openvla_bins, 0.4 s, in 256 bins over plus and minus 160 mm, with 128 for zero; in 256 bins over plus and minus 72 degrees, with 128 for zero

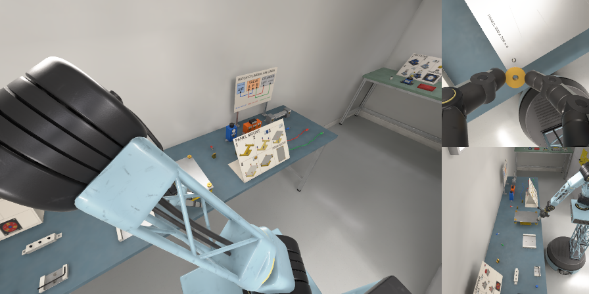R -202 258 866, 1 43 90, 100 1 -2, 23, tips 0 -24 176, 30 111 168, 0 22 178, -30 111 168. Base. Camera 927, 0 -74 -68

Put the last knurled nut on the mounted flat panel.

127 124 146 128 128 128 13 128 128 128 128 128 128 128 128 128 128 128 128 128 128 128
